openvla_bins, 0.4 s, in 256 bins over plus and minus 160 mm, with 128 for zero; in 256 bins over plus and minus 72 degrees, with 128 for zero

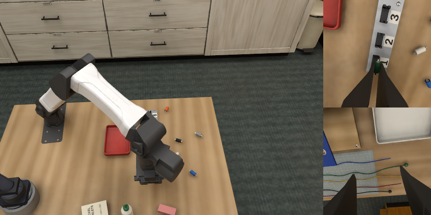R 26 371 599, 3 67 74, -13 -73 67, 75. L -31 160 903, 4 52 85, 100 -7 -1, 10. Camera 822, -1 -66 -75

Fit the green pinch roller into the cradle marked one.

128 128 128 128 128 128 255 127 130 129 128 128 128 0
